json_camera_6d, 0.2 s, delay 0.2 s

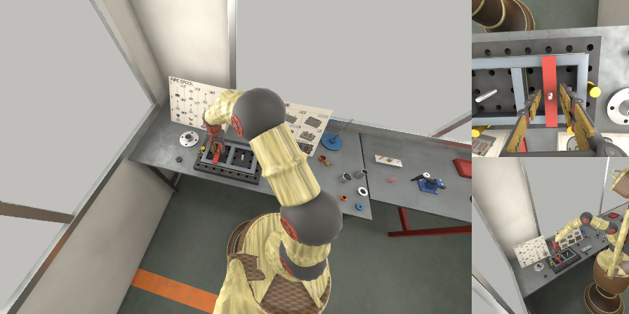R -105 -40 942, 1 50 87, -97 -22 13, 44. Base. Camera 890, 0 -49 -87
{"arm": {"position": [-0.105, -0.040, 0.942], "rotation": [-0.253, 0.841, -0.478, -0.968, -0.216, 0.131], "gripper": 0.044}, "base": [0.000, 0.000, 0.000]}

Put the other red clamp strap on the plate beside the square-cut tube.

{"arm": {"position": [-0.103, -0.056, 0.922], "rotation": [-0.253, 0.841, -0.478, -0.968, -0.216, 0.131], "gripper": 0.038}, "base": [0.000, 0.000, 0.000]}
